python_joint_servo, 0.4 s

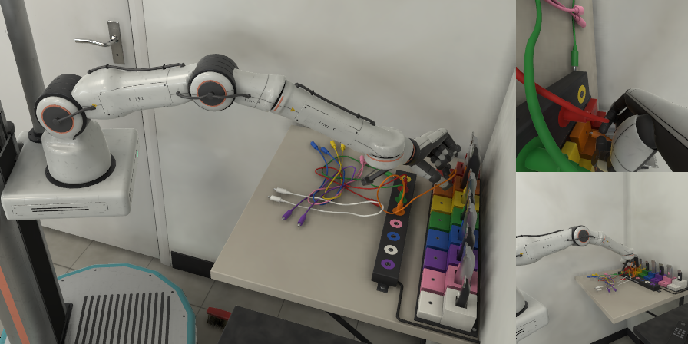R joints 10 70 45 -89 -38 31, 1013 -53 55, 77 -21 -60, 32 94 8, 0, tips 24 52 155, 27 79 157, 9 64 89, -15 61 79, -31 60 72. Torso joints 525. Base. Camera 392 -1119 919, 8 79 -61, 100 -9 2
arm.servo_j([0.178, 1.218, 0.790, -1.556, -0.665, 0.535])
arm.gripper.move(0.000)
arm.move_thumb(0.024, 0.052, 0.155)
arm.move_index(0.027, 0.079, 0.157)
arm.move_middle(0.009, 0.064, 0.089)
arm.move_ring(-0.015, 0.061, 0.079)
arm.move_little(-0.031, 0.060, 0.072)
torso.move(0.525)
base.move(0.000, 0.000, 0.000)

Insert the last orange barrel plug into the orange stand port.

arm.servo_j([0.179, 1.220, 0.801, -1.536, -0.663, 0.509])
arm.gripper.move(0.001)
arm.move_thumb(0.026, 0.060, 0.151)
arm.move_index(0.028, 0.071, 0.154)
arm.move_middle(0.009, 0.063, 0.089)
arm.move_ring(-0.015, 0.061, 0.078)
